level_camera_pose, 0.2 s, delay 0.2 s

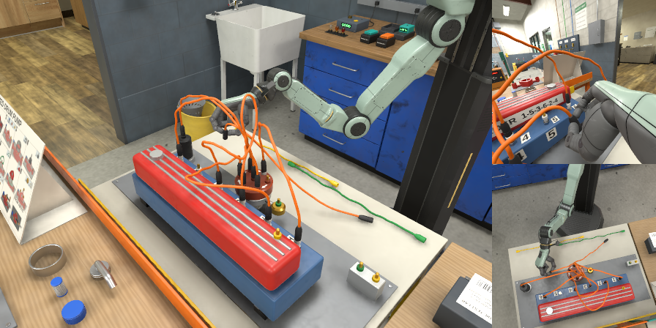R -75 623 1013, -27 72 -64, -96 -15 23, 3, tips 22 41 129, 24 71 131, 8 55 75, -14 52 67. Base. Camera 1618, 0 59 81, 100 1 0
R481656503473572436404485523003t500500500i500500500m500500500r500500500 B500500500

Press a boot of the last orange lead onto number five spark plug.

R470648486467552421408500539000t505530480i507471478m500499500r500499500
